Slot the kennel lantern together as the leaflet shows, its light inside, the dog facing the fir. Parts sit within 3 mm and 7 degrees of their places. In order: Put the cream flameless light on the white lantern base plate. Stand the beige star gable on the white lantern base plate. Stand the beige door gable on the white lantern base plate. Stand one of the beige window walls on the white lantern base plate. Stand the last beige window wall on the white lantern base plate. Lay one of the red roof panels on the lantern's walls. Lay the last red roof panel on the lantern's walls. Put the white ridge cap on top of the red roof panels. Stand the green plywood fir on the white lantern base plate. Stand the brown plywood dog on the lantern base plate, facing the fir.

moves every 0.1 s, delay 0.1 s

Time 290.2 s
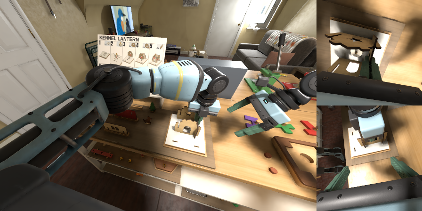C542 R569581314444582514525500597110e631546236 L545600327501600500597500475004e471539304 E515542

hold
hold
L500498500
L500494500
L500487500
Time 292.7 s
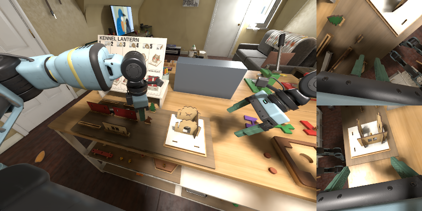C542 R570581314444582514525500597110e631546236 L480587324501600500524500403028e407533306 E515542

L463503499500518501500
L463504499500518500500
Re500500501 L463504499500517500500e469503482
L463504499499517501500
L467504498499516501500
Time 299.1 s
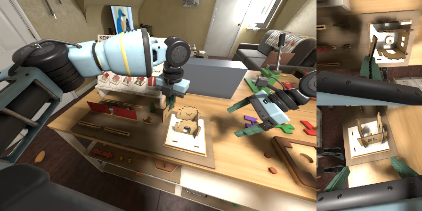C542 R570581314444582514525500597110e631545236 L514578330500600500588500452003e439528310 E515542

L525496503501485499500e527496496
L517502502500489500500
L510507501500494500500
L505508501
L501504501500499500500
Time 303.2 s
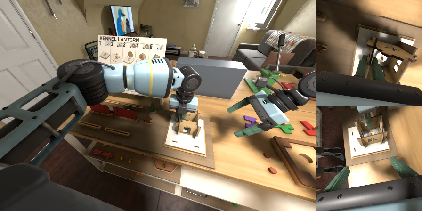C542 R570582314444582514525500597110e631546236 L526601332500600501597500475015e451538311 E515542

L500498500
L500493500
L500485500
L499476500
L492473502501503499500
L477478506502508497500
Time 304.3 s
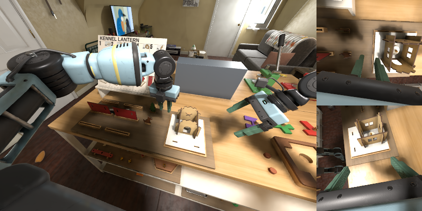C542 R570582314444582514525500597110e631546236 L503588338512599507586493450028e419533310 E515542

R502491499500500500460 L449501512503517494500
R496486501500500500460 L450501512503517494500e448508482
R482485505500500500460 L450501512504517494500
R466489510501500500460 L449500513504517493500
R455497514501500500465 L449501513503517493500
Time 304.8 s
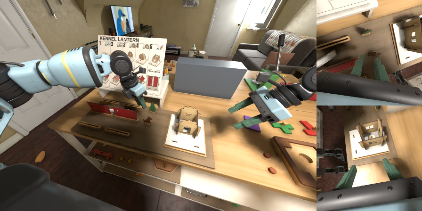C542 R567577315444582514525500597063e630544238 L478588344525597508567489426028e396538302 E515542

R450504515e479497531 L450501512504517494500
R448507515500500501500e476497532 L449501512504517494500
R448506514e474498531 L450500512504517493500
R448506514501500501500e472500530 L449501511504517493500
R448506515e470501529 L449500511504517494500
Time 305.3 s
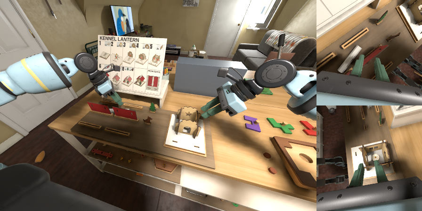C542 R540578322444581514525500597028e618542254 L450588350539592504538488409028e378544290 E515542

R449507515e467500528 L450501511504517494500
R449507515e464500527 L450500511504517493500
R448506515501500501500e462499525 L449500511504517493500
R449507514e462502522 L450502511504517494500
R450505514501501501500e460502520 L451501511504517494500
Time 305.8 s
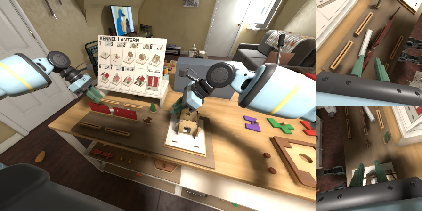C542 R511582330443581515525500597028e599543270 L422589357551586496506492401028e372546284 E515542

R452506514e459502517 L454502510504516494500
R458506513501500501500e463502513 L463504508503513495500
R463507510e465504511 L470508506502511497500
R466511510e465506509 L479510504502509498500
R468519510e467510506 L490513502501505499500
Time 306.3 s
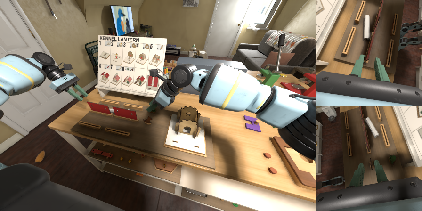C542 R486585337442580515525500597028e577544278 L399590361558580487479499402028e381548292 E515542

R473524507 L498514500501502500500
R484521504 L501509500
R494514502 L501504500
R498509501
L501500500
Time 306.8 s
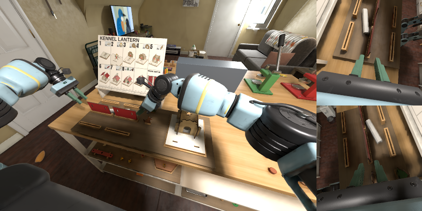C542 R474595340441580515525500597028e564550281 L396596362558580486474501403028e384550295 E515542

R500502500
hold
R500500500500500501500
hold
hold
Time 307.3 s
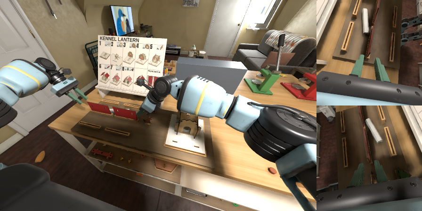C542 R474596340441579516525500597028e564551280 L396596362558580486474501403028e384550295 E515542

R497503500 Le500505501
R494508500499500500500
R490514502
R487516503
R488516503
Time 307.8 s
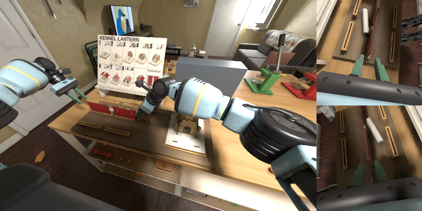C542 R472599341441579515525501597028e561553280 L396595362558580486474501403028e384551295 E515542

R491513502
R494508502500501501500
R497504501
R499501500500500500500
hold
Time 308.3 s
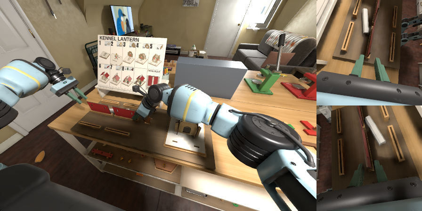C542 R467605342440579515526501597028e556557280 L396595362558580486474501403028e384551295 E515542

R500500500500500500472
hold
hold
hold
hold
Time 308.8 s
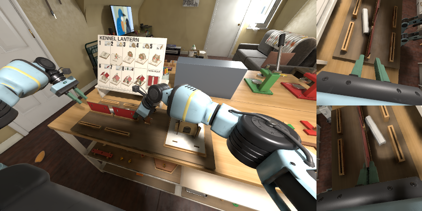C542 R467605342440579515526501597003e556557280 L396595362558580486474501403028e384551295 E515542

hold
R500499500
R500496500
R500492500
R500488500
R500487500
R500490500
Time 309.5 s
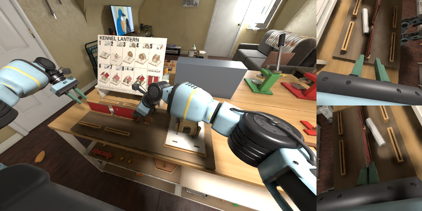C542 R467602342440579515526501597003e556555280 L396595362558580486474501403028e384551295 E515542

R500493500
R500495500
hold
hold
hold
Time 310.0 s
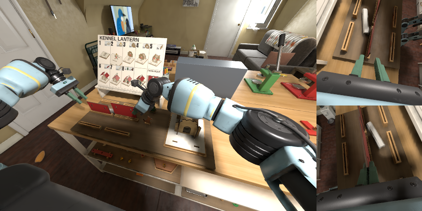C542 R467598342440579515526501597003e556553281 L396595362558580486474501403028e384551295 E515542

R500493500
R500485500500501500500
R504473498499504500500
R508466496497508500500
R513471494495512499500
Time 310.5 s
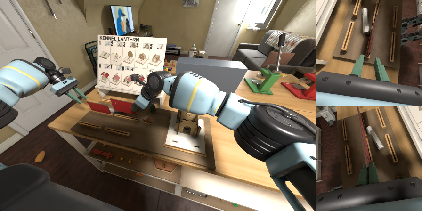C542 R469590341441579517530502595003e558550281 L396595362558580486474501403028e384551294 E515542

R517482493494516499500e519478499
R519490492493517500500e521481498
R519495491493517500500
R519499491493517499500
R519501491493518499500
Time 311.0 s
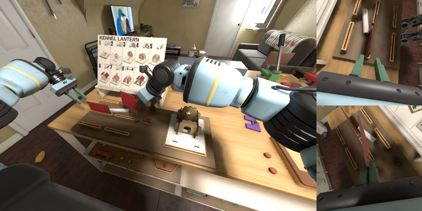C542 R478582337448582524557513581003e568539280 L396595362558580486474501403028e384551295 E515542

R519501492494518501500
R519502492494517502500
R518502491494517503500
R518502491495517504500e520490493
R518502491496517506500e522491492
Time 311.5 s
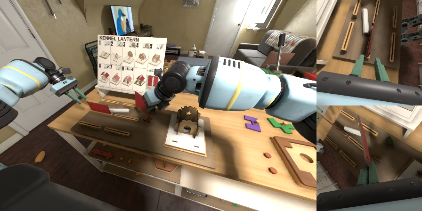C542 R488583332455584530580523556003e578535277 L396595362558580486474501403028e384551294 E515542

R517501492496517507500e522497492
R517501492497516508500
R517501492498516510500
R516501493499515511500
R515501493499514511500
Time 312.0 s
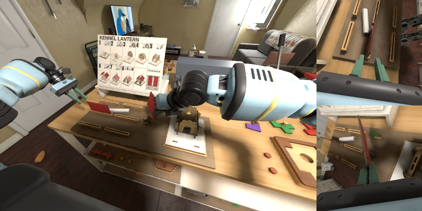C542 R499584327452578540588541525003e594533271 L396595362558580486474501403028e384551295 E515542

R514500493500514512500
R514500494501514512500
R514500494502514512500
R514500494502514513500
R514499495503513513500
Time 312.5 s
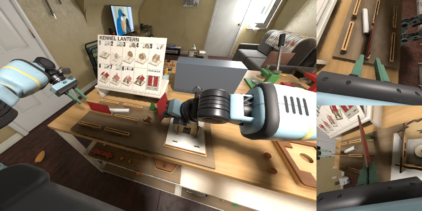C542 R506584324449567553581558505003e604539266 L396595362558580486474501403028e384551294 E515542

R514500495503513513500
R514500495503513513500e517526485
R514500494502513513500e515526485
R514501494502512512500e513526485
R514503495502511511500e511526485
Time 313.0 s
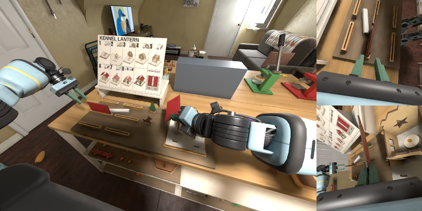C542 R514584321449552568564576489003e614553258 L396595362558580486474501403028e384550295 E515542

R512504496502508508500
R510507497501504504500
R506506498501502502500
R503504499
hold
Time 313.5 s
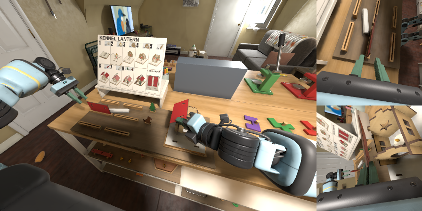C542 R519586319451545575554583485003e618563252 L396595362558580486474501403028e384551294 E515542

hold
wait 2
R501501499
R502502498500500501500
R502503498
R503503499500499501500
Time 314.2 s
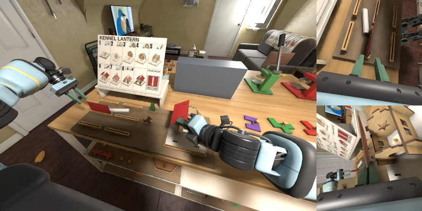C542 R520587318451545575554583485003e619563251 L396595362558580486474501403028e384551295 E515542

R503504499
R503505499
R503504499
R503504499
R503504499
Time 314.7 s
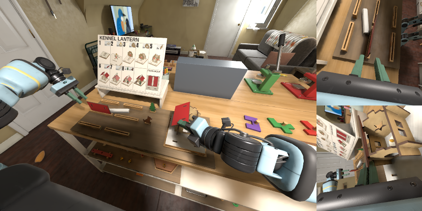C542 R521589318450545574553583486003e620565249 L396595362558580486474501403028e384551294 E515542

R502504499
R502503499
hold
hold
hold
R501502500499500500515 L502503500
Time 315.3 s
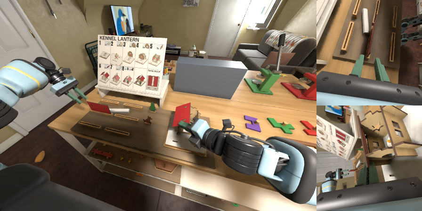C542 R522590318450544574553583486003e621566248 L396595362558580486474501403028e384551295 E515542

R501502499499500500511 L504506499499501500500
R503498495 L507511498
R506493490 L511514498
R511489484e512490487 L511515497
R514487480500500499500e516485483 L509513497
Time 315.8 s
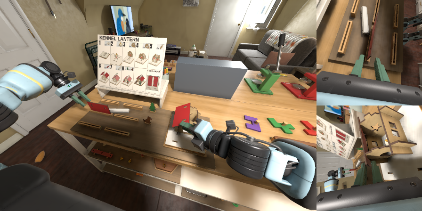C542 R524589314450545574553583486014e623565246 L400601361558580484473500404028e383553294 E515542

R517489481499496495500 L507510498
R517491486498491491500 L506507499
R516495492498488489500 L504506499
R514497497498487488500 L502503500500499500472
R513498500497487487500 L501501500
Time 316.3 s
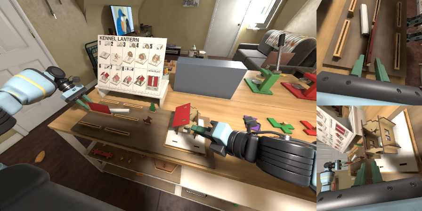C542 R534584307447555565568573494014e631549236 L403605360558580485474500403028e381555292 E515542

R512499501497487487500
R512500501497487487500
R512500501498487486540
R512499501498487486540
R513499501498487487540e496483502
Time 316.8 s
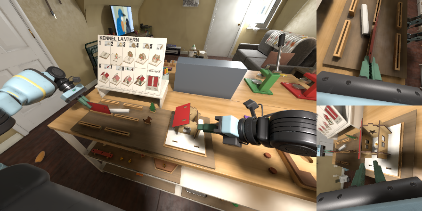C542 R540584307448569551582556508029e631539235 L403605360558580485474500403003e381555291 E515542

R513499501498486488540
R513500502499486488540
R514499502500486488540 L500498500
R515498502501485489530 L500494500
R515498503501484490500 L500490500
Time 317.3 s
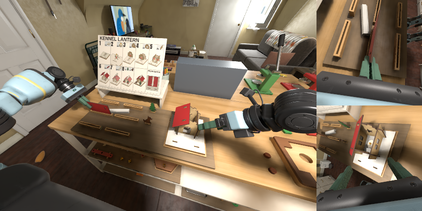C542 R548584309454581537588535533109e630533237 L404605360558580485474500403003e381555292 E515542

R516498503502484491500 L500487500
R515497503503484492500 L500488500
R515497503503484493500 L500491500
R515498503504483494500 L500494500
R515497503505483496500e503502495 L500497500
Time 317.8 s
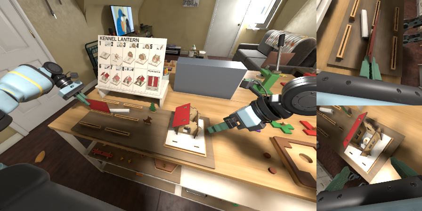C542 R555582310456585528579521558110e630533237 L403600360558580485474500403003e380554291 E515542

R514497503505483498500e503502495 L500498500
R513497503506482499500
R513497503506482499500
R514497503506483500500
R514497503506483501500
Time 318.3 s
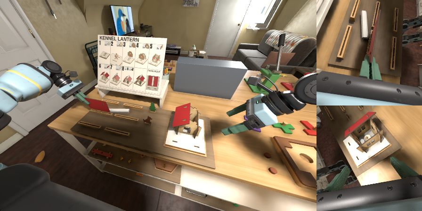C542 R563580312450584522555511582110e631535235 L403598360558580485474500403003e380553291 E515542

R513498503506483500500
R511499503505484500500
R508500502504487500500
R504503502504491500500
R500506502503494500500
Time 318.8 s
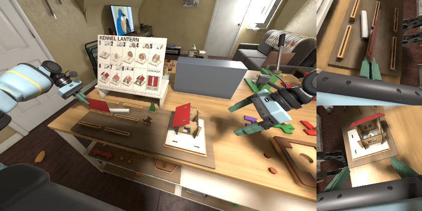C542 R569580314444581515529502596110e631540235 L403598360558580485474500403003e380553291 E515542

R498505502501497500500
R498503501500499500500
hold
R500501500
hold
hold
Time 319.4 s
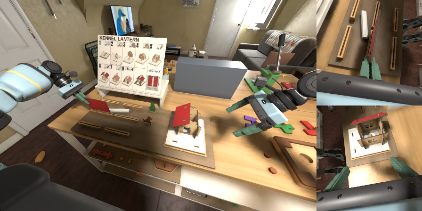C542 R568581314444581515526501597110e631541236 L403598360558580485474500403003e380553291 E515542

L501494500
L504486499499499500500
L513478495498495501500
L525475491497491502500
L537480488496487503500e482492481
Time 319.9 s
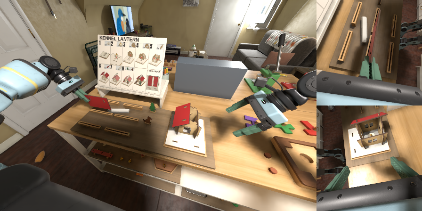C542 R568582314444581514526501596110e631541236 L407592358558580486479498402003e378551289 E515542

L545488485495485503500e484492482
L547492483495483503500
L548492483495482503500
L548492483495483503500
L549493483495483503500
